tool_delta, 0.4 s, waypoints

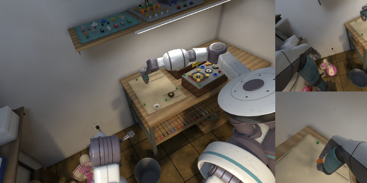R -67 888 1039, 0 100 0, -45 0 89, 6, tips 21 39 153, 24 76 155, 9 54 83. L -232 651 308, 0 100 0, 69 0 -72, 119, tips 21 14 152, 30 -130 154, 6 -130 154. Base. Camera 944, -11 69 72, 99 16 0

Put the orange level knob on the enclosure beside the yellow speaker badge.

R500500498500500501494t501507498i501493498m500500496 L500501500 B500500500
